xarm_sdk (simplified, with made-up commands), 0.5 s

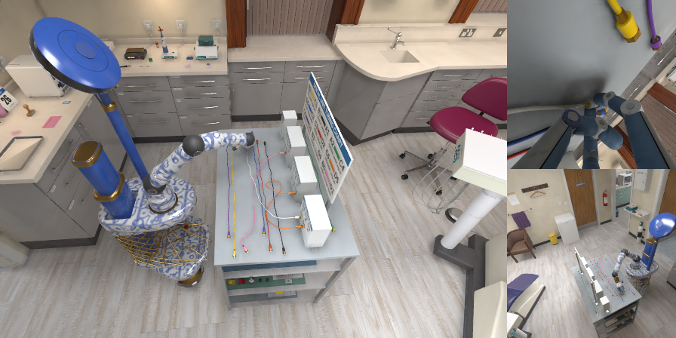R 549 354 910, 1 71 -71, -1 71 71, 19, tips 0 28 101, 12 5 147, -10 4 146. Base. Camera 489 -797 1968, 6 65 -75, 100 -7 2
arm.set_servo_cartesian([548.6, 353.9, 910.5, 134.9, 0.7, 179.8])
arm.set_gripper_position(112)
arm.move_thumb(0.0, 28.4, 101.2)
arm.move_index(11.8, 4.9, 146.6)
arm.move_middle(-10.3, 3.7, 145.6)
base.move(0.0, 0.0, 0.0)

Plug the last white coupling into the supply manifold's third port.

arm.set_servo_cartesian([549.3, 353.0, 923.5, 135.3, 0.5, 178.5])
arm.set_gripper_position(16)
arm.move_thumb(0.0, 28.4, 102.5)
arm.move_index(-3.9, -2.1, 138.5)
arm.move_middle(3.7, -0.4, 139.7)
base.move(-0.1, 0.1, 0.0)
